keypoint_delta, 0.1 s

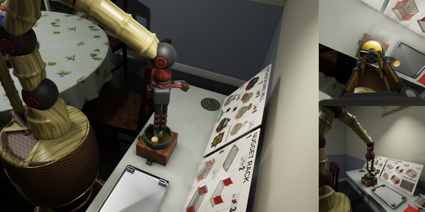R 30 654 656, 1 100 0, 7 0 -100, 35. Base. Camera 1682, 3 66 75, 100 -5 0

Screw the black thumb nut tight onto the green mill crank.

R500501500497499505500500496 B500500500
